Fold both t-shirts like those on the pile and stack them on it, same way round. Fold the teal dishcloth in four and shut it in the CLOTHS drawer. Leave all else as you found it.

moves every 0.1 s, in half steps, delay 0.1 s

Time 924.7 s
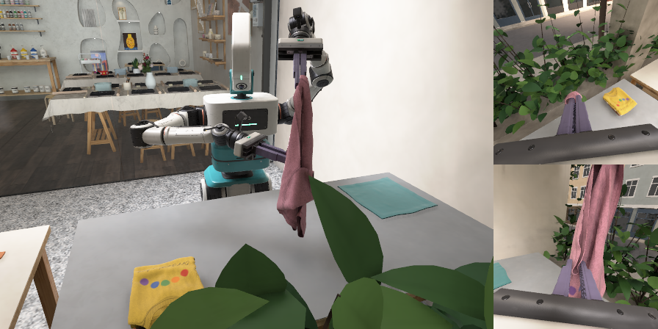C523 R536597484585514450449500414018e405593533 L536540475493559419400501510003e572545582

R500500500500500500491
hold
hold
hold
R500500500500500500495
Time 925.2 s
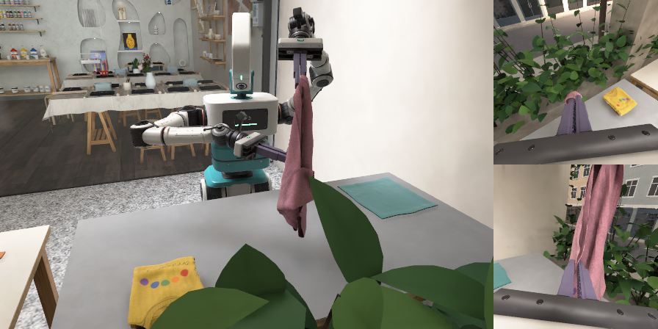C523 R536597484585514450449500414007e405593532 L536540475493559419400501510003e572545582

hold
hold
hold
hold
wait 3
R499500504501500498500 L502500501502492511500
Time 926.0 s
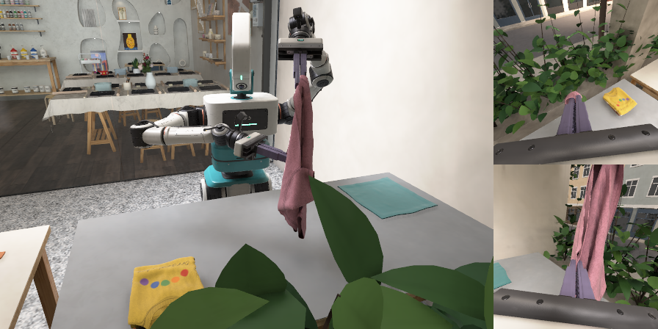C523 R536597484585514450449500414003e405593532 L536540475493559419400501510003e572545582

R498500511504498498500 L503502502504484519500
R497500512504498498500 L504504501505482522500
R498498513504498498500 L506502502503482524500
R500500514507498497500 L508504503503482524500
R500500514507498497500 L508504503503482524500
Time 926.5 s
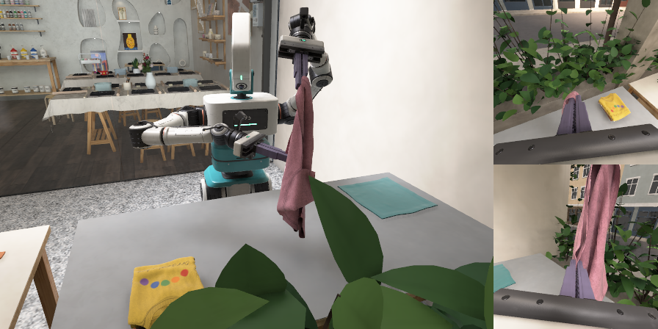C523 R535597486586514451450503413003e404594533 L537540475493560420401484496003e572545581

R500498514507498497500 L508504503505480525500
R501498517508498496500 L509504504505480525500
R501498520508498496500 L509502504503480524500
R503500521509496497500e496494502 L511502505503478524500e503494507
R503498521511496495500e496490502 L509504504503478524500e503494507
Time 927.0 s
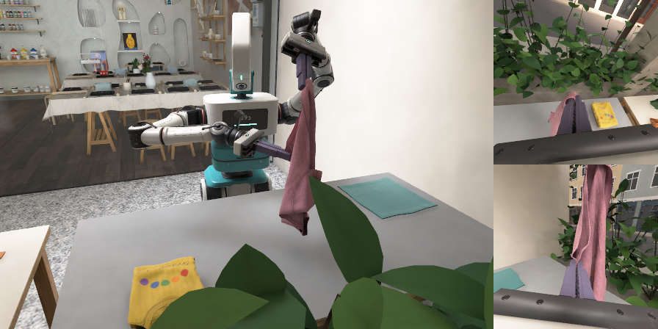C523 R536597491588515454452512413003e402594533 L540541476494562421412460475003e574545582

R502498523511496495500e496496502 L509504504503480524500e505498503
R503498524511496495500 L514504504505478525500
R505498525512496496500 L516504505505478525500
R504498527512496496500 L513504506503478524500
R504496527512496496500 L513504506503478524500
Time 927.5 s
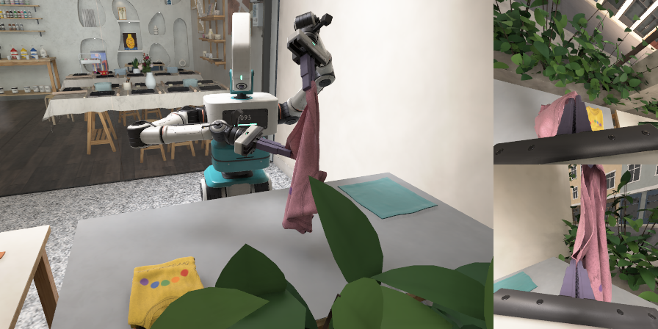C523 R537596497590515459456523413003e402594534 L543542477495563423429444458003e575544583

R503496528513494494500 L516504505503478524500
R504496531513494494500 L516506505503476524500
R507494533515494495500 L517506507502476523500
R507490536518494495500 L519506508502476523500
R509486542519492496500 L522506507502478523500
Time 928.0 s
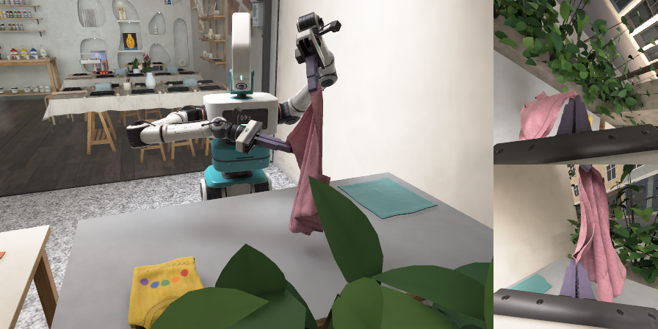C523 R538595507593516466462538415003e401594534 L548544479498565424458430442003e578545584

R509484542520492494500 L522506507503478521500
R511484545520492494500 L523506508503476521500
R513482547522490495500 L523506508503476521500e512496510
R513478547522490495500 L524506511503478521500e514496512
R513476547524490497500 L527504510501478520500e515500510
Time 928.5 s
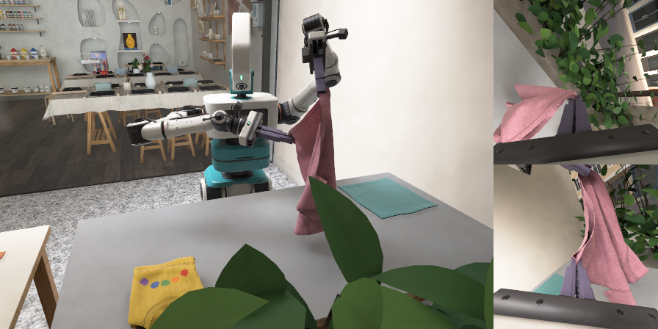C523 R540591518595517475470554421003e402591534 L554546481501566425484426434003e581545586

R515476546524490497500 L525506509501478520500e515502510
R516476544524492497500 L525506509502478518500
R516474542521492497500 L528506509501478517500
R517476540520492499500e518476498 L528508509501478517500
R517476535520492499500 L527508510501480517500
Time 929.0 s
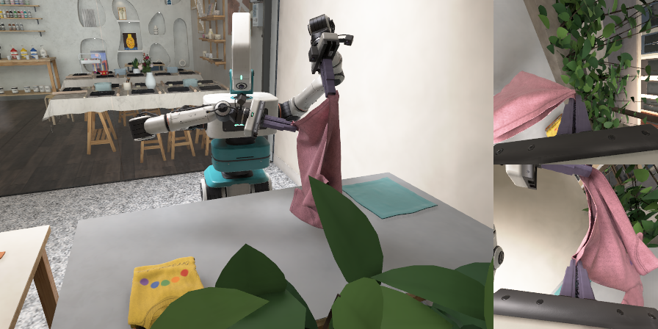C523 R545583531598519489478572434003e406585533 L562548484505568427515427433003e586546589

R518476531520492499500 L527506510500482514500
R518476531520494499500 L525504509500482514500
R518476531517494499500 L525506509500482514500
R520474528517494499500 L525506509500482514500
R520474528517494499500 L527506510500482514500
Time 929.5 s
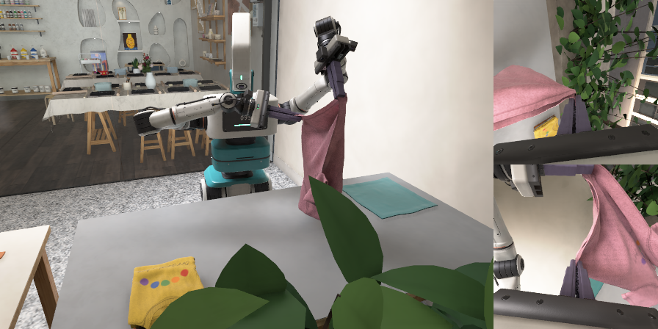C523 R550577540598520498482583448003e412581532 L569549487508569428537431438003e590547591

R518474527516496501500 L526506512500484514500
R520472525516496501500 L524506511500484512500
R520472525514496500500 L525506509500484512500
R521472523514496500500 L525504509500486512500
R521472523513494502500 L526504512501486510500e513498513
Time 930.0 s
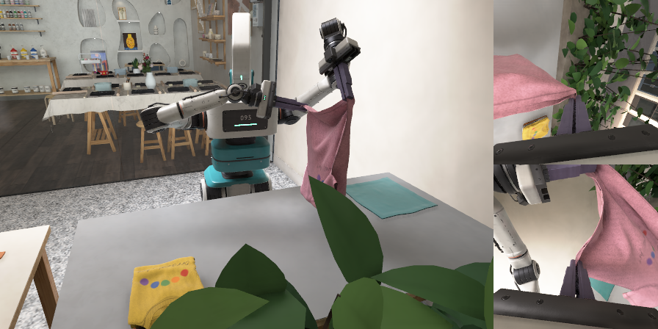C523 R555570547598520505484590459003e418578531 L575551489510569429554436445003e594548593

R522472521513494502500 L524506511501486510500e512498515
R521474519513496502500 L522506510499486509500
R520474518513498502500 L522504510499488509500
R520472518512498500500 L524502511499488509500
R520472518512496500500 L524504511499488509500
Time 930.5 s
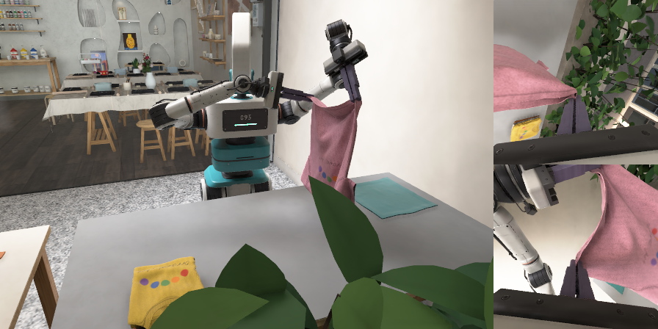C523 R561562552597521512483594471003e426574531 L582552492512570430566441453003e597548596

R521474516512496500500 L522504510500490507500
R518476512512498500500 L521504509500490507500
R510486507 L513502506
R502494504
hold
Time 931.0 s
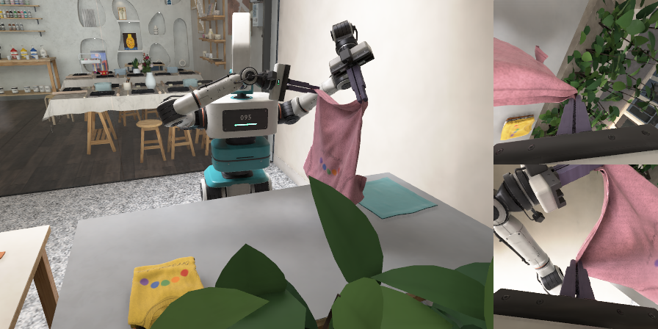C523 R566556556597520516483596480003e433572531 L588553495514571431574446460003e600550598

hold
hold
hold
hold
hold
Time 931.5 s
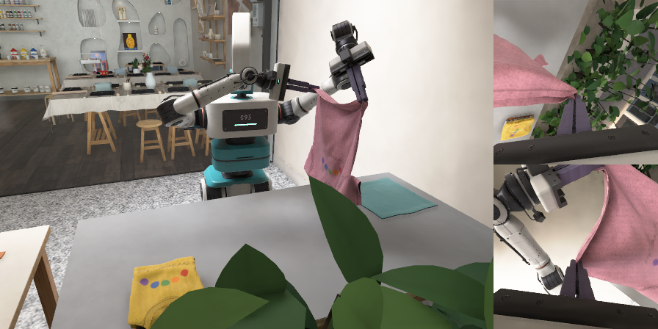C523 R566556556597520516483596479003e433572531 L588553495514571431574446460003e600550598

hold
hold
hold
hold
hold
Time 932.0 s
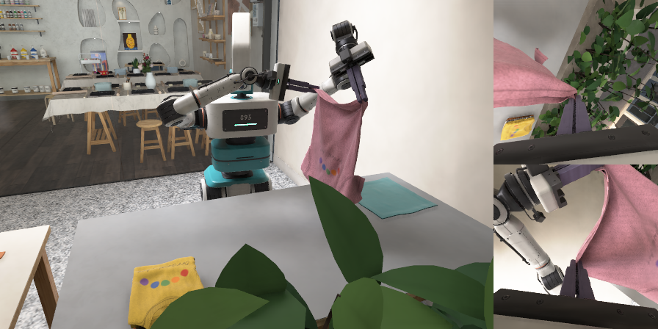C523 R566556556597520516483596479003e433572531 L588553495514571431574446460003e600550598

hold
hold
hold
hold
hold
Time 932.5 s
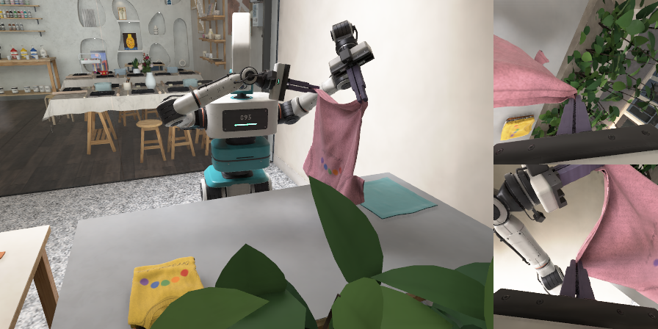C523 R566556556597520516483596479003e433572531 L588553495514571431574446460003e600550598

hold
hold
hold
hold
hold
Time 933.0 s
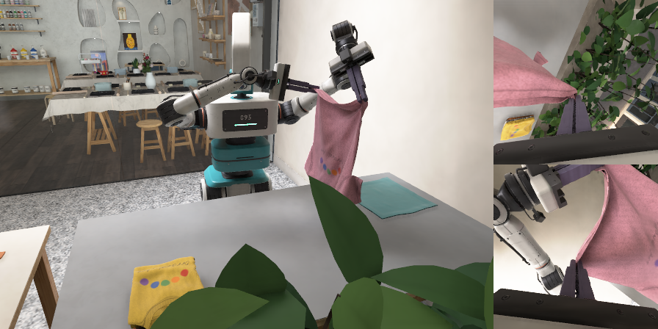C523 R566556556597520516483596479003e433572531 L588553495514571431574446460003e600550598

hold
hold
hold
hold
hold
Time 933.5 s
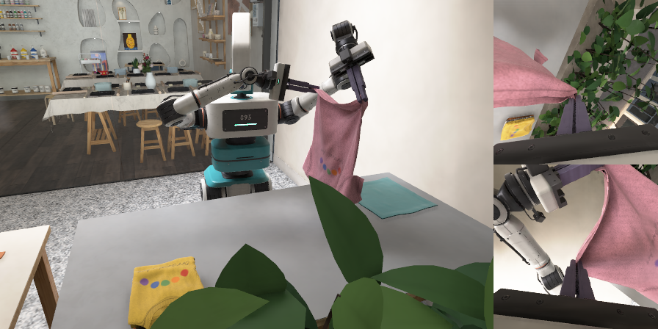C523 R566556556597520516483596479003e433572531 L588553495514571431574446460003e600550598

hold
hold
hold
hold
hold
hold
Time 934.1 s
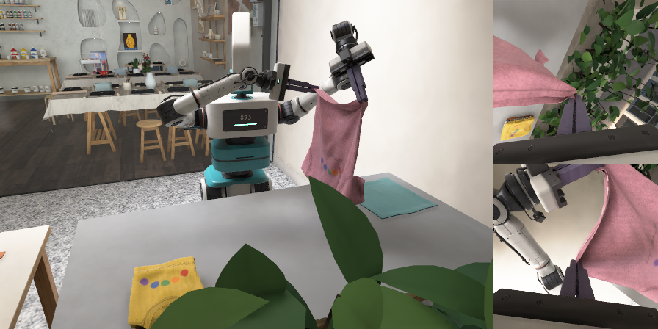C523 R566556556597520516483596479003e433572531 L588553495514571431574446460003e600550598

hold
hold
hold
hold
hold
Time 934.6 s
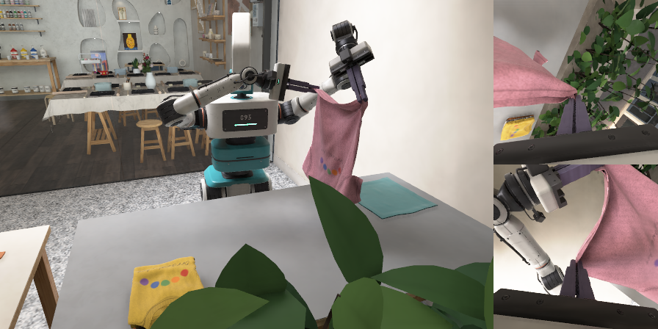C523 R566556556597520516483596479003e433572531 L588553495514571431574446460003e600550598

hold
hold
hold
hold
hold
hold
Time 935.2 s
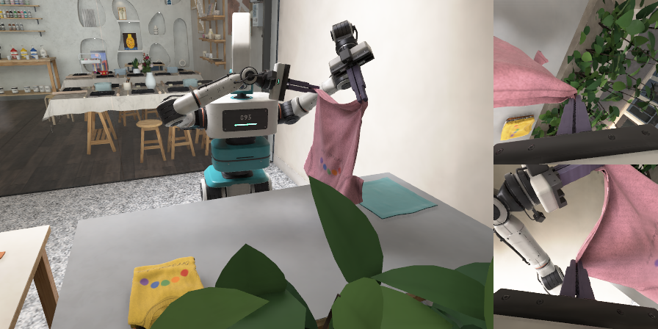C523 R566556556597520516483596479003e433572531 L588553495514571431574446460003e600550598

hold
hold
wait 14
R506502502502498501500 L506504502
R513506506 L513506502500498500500
R518508509e512492503 L519510503
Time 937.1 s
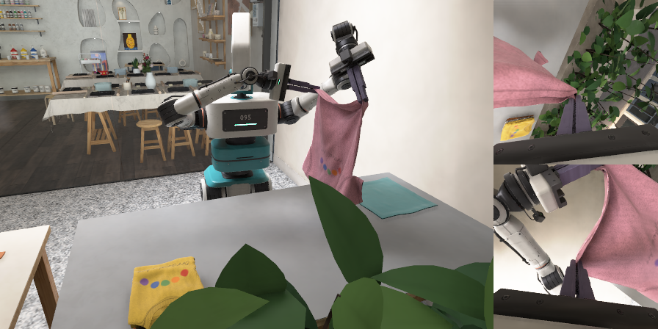C523 R567556557596521517483596480003e434572531 L589554495514571431574446460003e601550599

R518510512e512492503 L520512506500498500500
R520510513502498501500e518496502 L524512506
R524512514504498501500 L527514506500498500500
R528514516503498499500 L531516508501498498500
R528514516503498499500 L531516508501498498500
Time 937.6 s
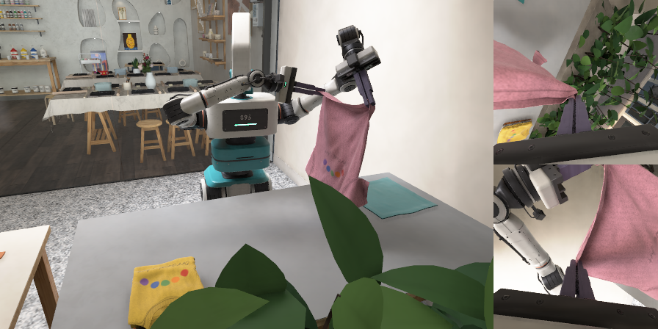C523 R574560561596521519483597481003e440571532 L596558497516571431574445461003e605553601

R528514519504498501500 L533516508500496500500
R531516518 L535518509500496500500
R531516518502498501500 L535518509e515510517
R531514518503496499500 L535516509501498498500e513508516
R530516517504498501500 L532516509501496498500e515510514
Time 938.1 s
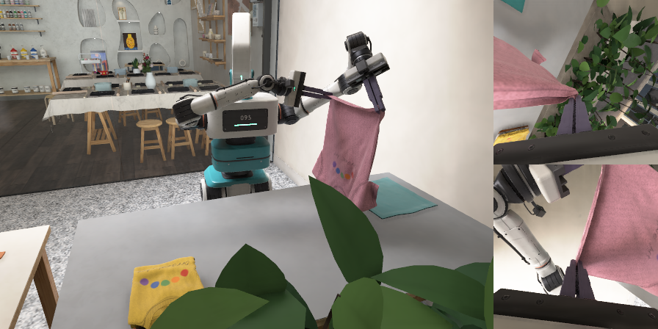C523 R581563565596521521482597483003e446571533 L605562499518571432575445463003e609556605

R528514516 L532518506e515512514
R527512518502498501500 L531516508500498500500
R523512515503496499500 L529514507498498499500
R523512513503498499500 L526512505498498499500
R518510512 L521510504500498500500
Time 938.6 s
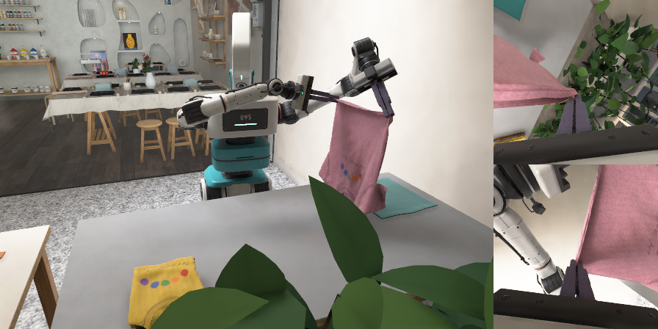C523 R589567569595521524483597486003e454573534 L613566501520571432575444465003e613559608

R515508510502500501500 L518508505500498500500
R512506508502498501500 L514506504
R507504504 L509504501
L503502499
hold
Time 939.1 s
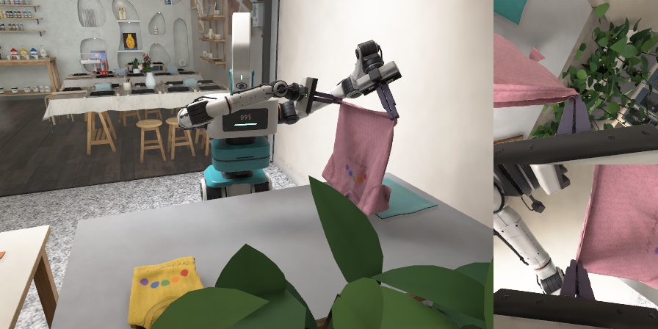C523 R592569571595521525482597486003e458573535 L617568502521571432576444465003e614561610

hold
hold
R488510497499500502500 L489510495
R476520494498502503500 L475522491502502501500
R471526490497502505500 L470528487501502503500
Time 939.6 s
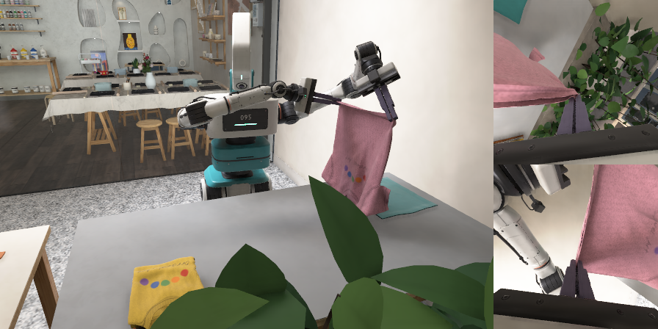C523 R590571571595522524481597486003e457573535 L615570501521571433576445465003e614561610

R468528491497500508500e471496493 L467528488501502503500
R466532490496500509500 L467530488501504503500
R464532489496502507500 L466532487502504504500
R463534487496502507500 L464534486501504506500
R461536486496502509500 L459536485499504504500
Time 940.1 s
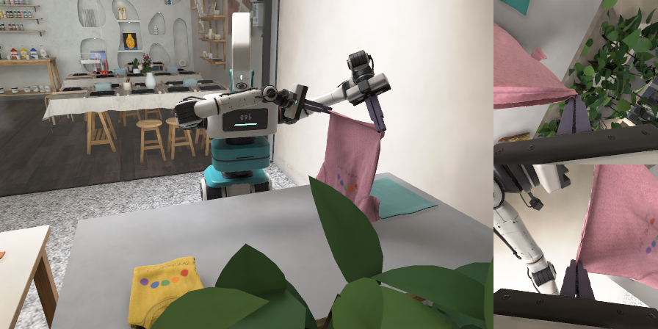C523 R581579568594528521475595482003e448573532 L606578498517573433576448462003e615563607

R459538485495500511500 L458538484501504503500e498506492
R457540486495500511500 L458540484502504504500e495502489
R452542485496502509500 L455542485502506504500e496506488
R452542485496502509500 L452544483502506504500e497508483
R452544483495500511500 L450544481501504503500
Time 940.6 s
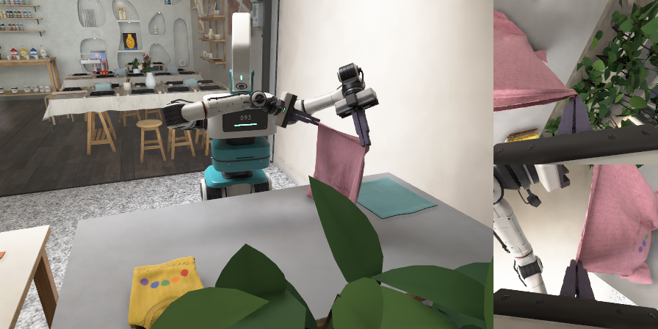C523 R567591563591538518466591478003e435575530 L592591493511574434576451457003e614566603

R452544483495500511500 L450546481501506503500e496522473
R460536488496502509500 L458538484501506503500e502558461
R472528491499502509500 L471526490501504503500e502580453
R477524492500500507500 L481524492501502503500e499576461
R474524492498500506500 L478524490e493558467
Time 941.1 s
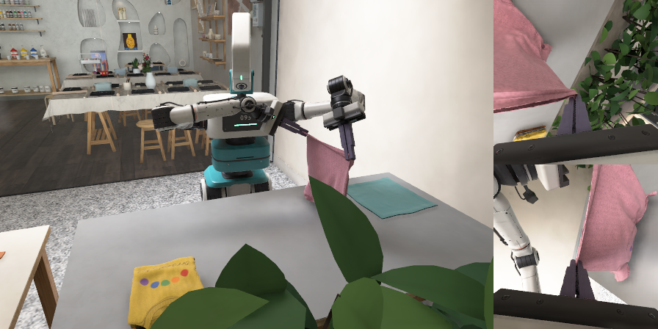C523 R558600559588546516458588476003e427577530 L582600490506575434575453454003e613576595

R464532489497500508500 L466530487502502501500e483556460
R453544484496500509500 L453542484503504502500e476570456
R446550481498500511500 L447552479502506504500e473570458
R442552479497500512500 L443554477501506503500
R441552480497500512500e453516510 L442552479501506503500e467556466
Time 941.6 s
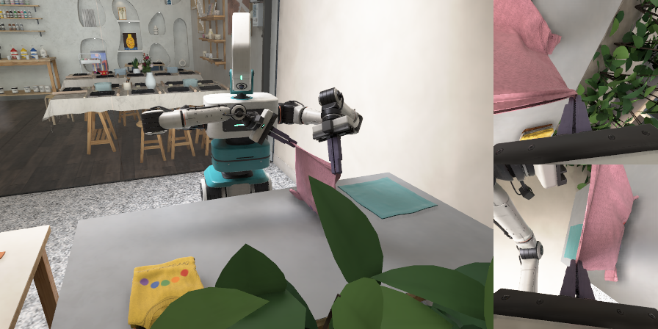C523 R544613554583554514450583474003e414582531 L569613485501576436575456450003e607596582

R443552482498500513500e455514511 L442552479501506503500e462560468
R441554480498500513500e455518511 L442556479502506501500e464550471
R441554480498500513500e455520514 L441554478502506501500e465540477
R441554480500500512500e457520515 L441552478501508503500e467536478
R442554479500498512500 L442552479501508503500e467530481
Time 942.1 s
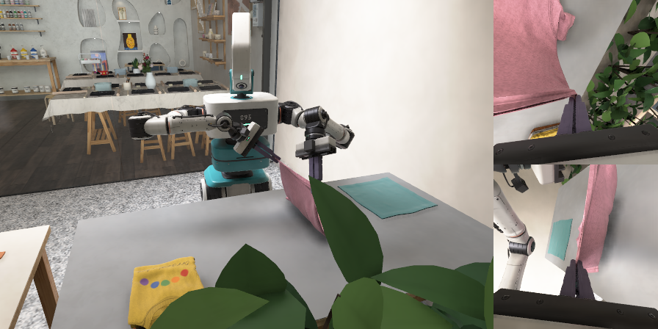C523 R529626549577562513442577473003e404586534 L554626480496578437573459445003e598608575

R442552479497498512500 L444552480501506503500e466530482
R443552482498500513500 L441552480501506503500e458544484
R443552482500500512500 L442552479500508500500e446554484
R444550480498500511500 L445550478500508500500e441552485
R446550481498500511500 L446550481500506500500e440550489
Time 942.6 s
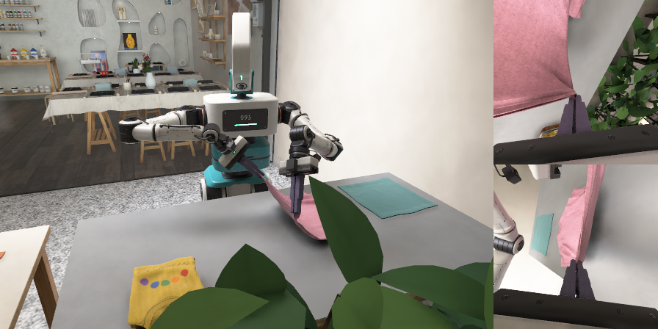C523 R513641544570570512435570471003e392592539 L538641474490578439569461439003e587619570

R446550481500500512500 L447548482500506500500e438548493
R447548482500500512500 L448548480499506502500e438542493
R447546482498500511500 L450546481499506502500e444532494
R450544481498500511500 L452544483500506500500e453520495
R453544484498500511500 L452542483500506500500e461508494
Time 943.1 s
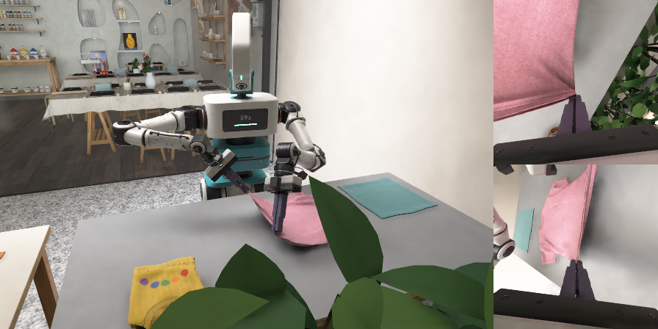C523 R498654538563577511429563470003e383596545 L523654469486579440566462435003e570631568

R455542485499500509500 L453542484500506500500
R455540485499500509500 L457540486500506500500
R457538486499500509500 L459536485500506500500
R459536485497500508500 L462534485499506502500
R463534487498500506500 L464532486499504502500
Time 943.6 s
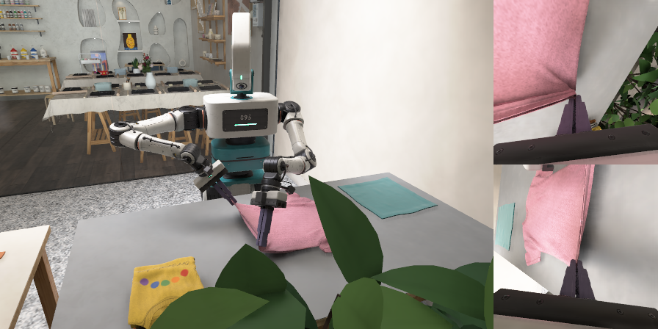C523 R486665534557581510424557469003e378599550 L511665464483579442562463431003e559632566

R464532489500500507500 L464532489500504500500
R467530488500500507500 L466530490500504500500
R471526490498500506500 L472526489500504500500
R480518494 L481518492500504500500
hold
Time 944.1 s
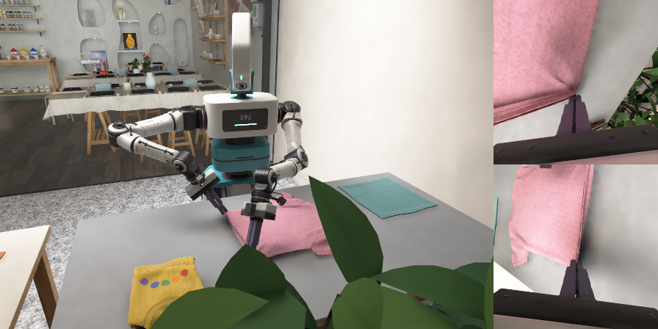C523 R477674531553585509421553469003e374601554 L501674461480580443559463428003e550631565

hold
L501500498
hold
R500500500500500500517 L500500500502500501517
L500500500
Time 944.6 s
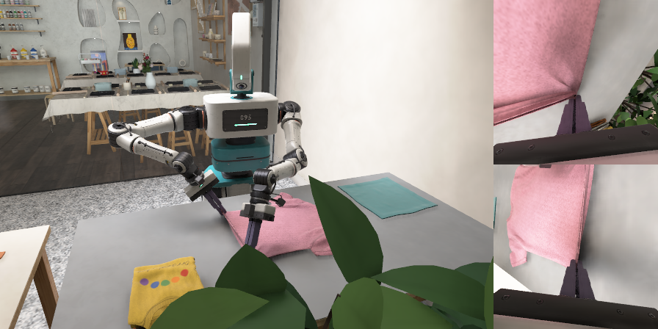C523 R477674531553585509421552469003e374601554 L501674461480580443559464428003e550631565

hold
hold
hold
hold
hold
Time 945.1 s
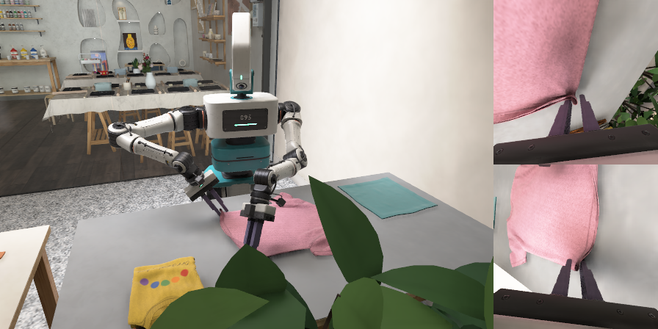C523 R477674531553585509421552469020e374601554 L501674461480580443559464428020e550631565

hold
Le507496497
Le512490496
Le513486494
R497500501 L498500499e512484493
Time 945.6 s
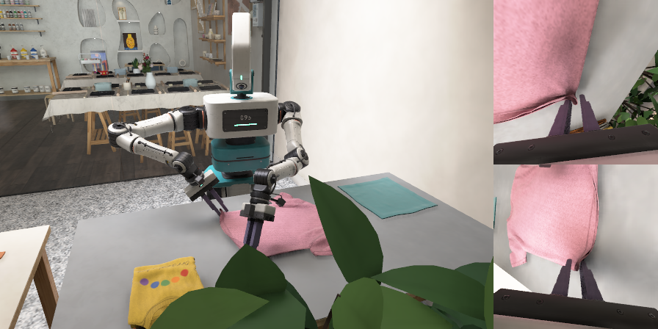C523 R477674531553585509421552469020e374601554 L501674461480580443559464428020e551630564

R488500497 L487500494
R477498492 L477498487
R472498491 L471496486498502499500
R474498492 L473496490
R476498494500498500500 L479496491499502497500
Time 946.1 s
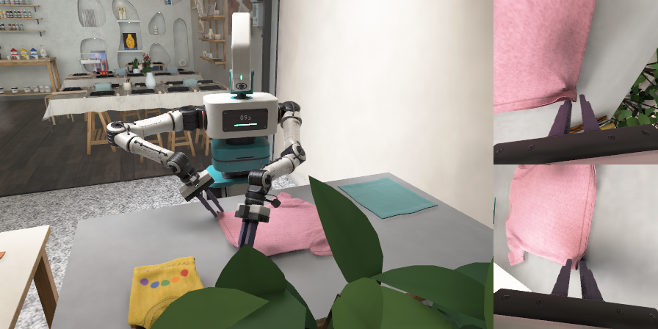C523 R472673529553585509421552469020e372600557 L496673458480580443559463428020e547625562

R477496495 L481490492499504497500
R479494496497498501500 L485486497499506494500
R482490495496496502503 L492482504500508493503
R482484495495492504500 L491470513500514488500
R483480496494490506500 L488462521501520484500
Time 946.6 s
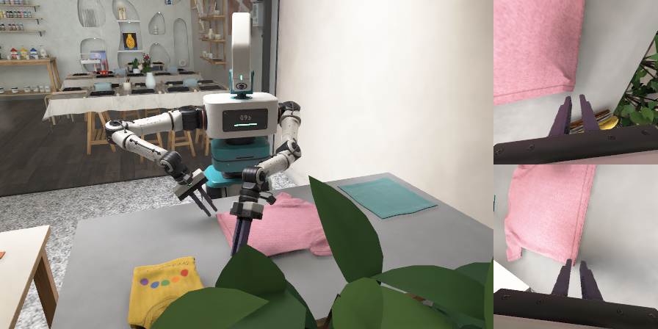C523 R465671527551586509422551464023e369599562 L492668459481581444550460424020e542620561

R488480500493488507500 L489458528502526479500
R492480502490486508500 L490458534501530477500
R496480502490484508500 L494462539502532475500
R499482502490482508500e508486488 L502466544503536473503e522480493
R500482500489480510503 L513466554504544469500e537482495
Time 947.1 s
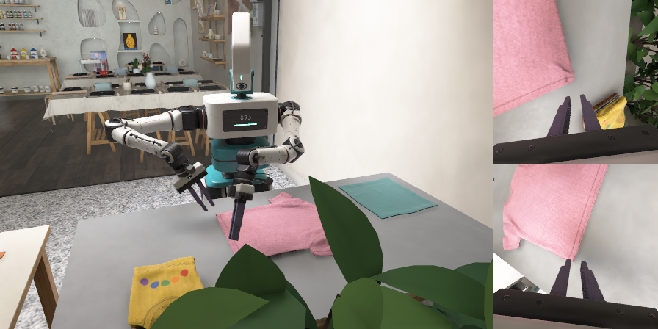C523 R463665528544590508425541449023e369597560 L490657469484585450515453413026e546616560

R503482499487478508504 L524466566505550467500e545486496
R502484501487474508500 L532466576505554467500e554486497
R502484501486472510505 L539466583506558466500
R502484501486472510500 L547468588509562465500
R503486502489470510500 L549472592510564466503
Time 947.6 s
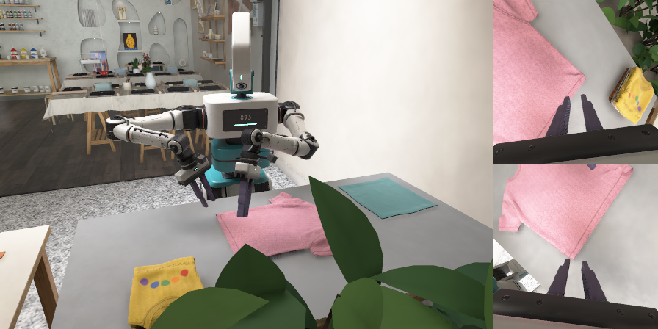C523 R464661528535594506435528429028e372595557 L498648487489591459461458418026e559613559

R503488502489468510500 L549478592511566469500
R502490501489470510500 L548482591510566471504e559482512
R502494501489470510500 L546488587509564475500e565462514
R504498501491470511503 L540494584510562478500e566448517
R504500501492470509500 L539500583512562479500e561458521
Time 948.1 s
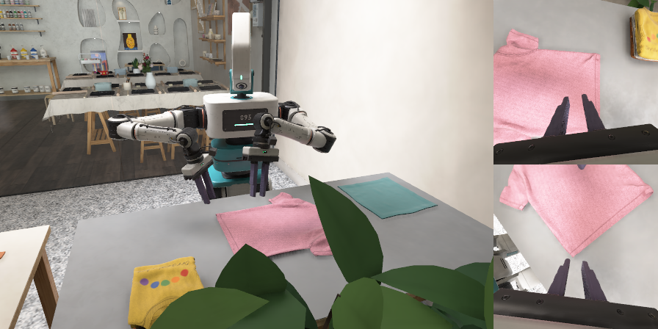C523 R464658528523597504460513409028e378592550 L512643515494596472409483463030e580604564

R504500501493472507500 L538506585512562482500e552464522
R508500503493470507500 L538510587511562483500e550474526
R511502502492470509500 L539510586511564483500e551474529
R509502501493470507500 L538514585512562486500e548476529
R509502501495470508500 L536516584510560488500e544490531
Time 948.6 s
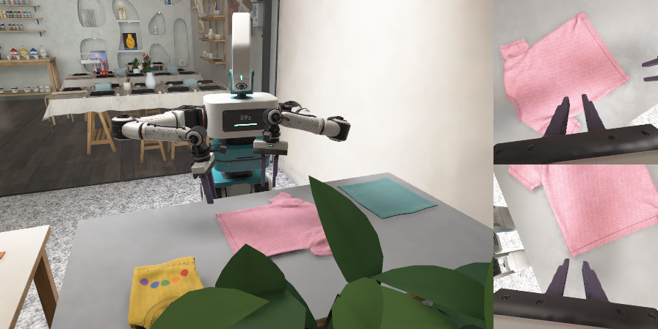C523 R467659528515599503487505401031e383591545 L523646538497598483402500521030e595597571

R511502502495472508500 L534516580509558489500
R512502503496474507500 L533518574511556490500
R509502504497476505500 L528520566510552492500
R508502503497478505500 L525520560509546494503
R509504501497480505500 L521518555508542496500
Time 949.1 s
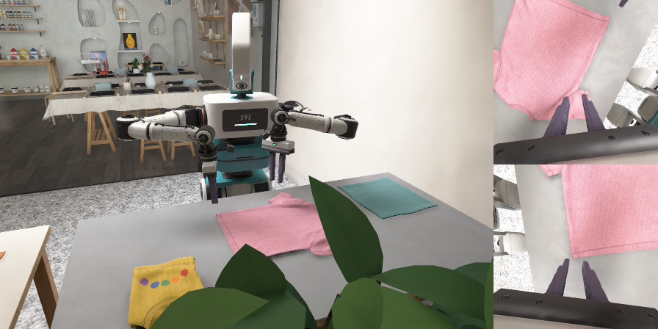C523 R469659529509600502510501401031e389590541 L531650556498600491424505564030e603598578

R509504501498482506500 L517518547507536497500
R508504503498486506500 L512518539507532497500
R508504503499488504500 L511520534507528497500
R506506502499488504500 L511522531505524496500
R506510502498490503500e514496493 L508522527504522498500
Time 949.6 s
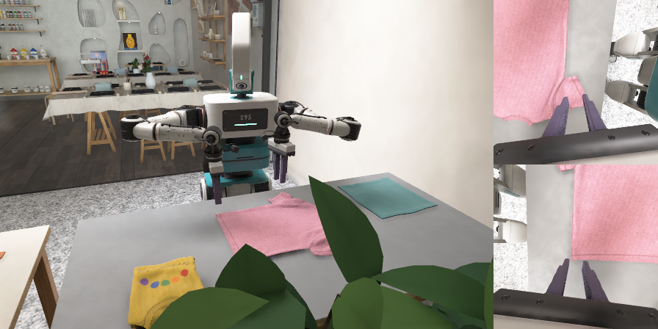C523 R471660530503600501525500403031e394589538 L535656568499600497448503586033e608602583

R506510502498492503500e512496493 L506522523503520499500
R508508503499492502500e516496494 L506524520503518499500
R506510502501494503500e512502493 L503524517503516499500
R504508501501494503500e509506494 L501520513503514499500
R504504501e505502496 L500512507
